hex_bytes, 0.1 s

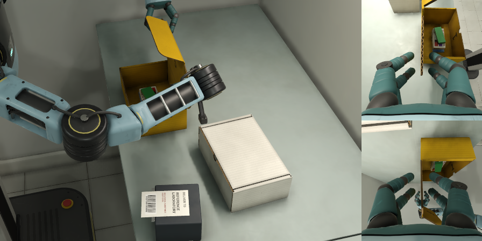R 15 834 1009, -18 71 69, -97 0 -24, 28, tips 18 -22 131, 19 22 131, -19 22 131, -19 -22 131. L -64 833 1323, 17 71 -68, -97 0 -25, 28, tips 19 22 131, 19 -22 131, -19 -22 131, -19 22 131. Base. Camera 1003, -1 68 73, 100 1 0

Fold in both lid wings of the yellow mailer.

800800800800800800C3480082B8028007EB8018007E77FE80081F800800800800800800800C3E8007DB7F680081E80A80081C8068007DA80A800800800
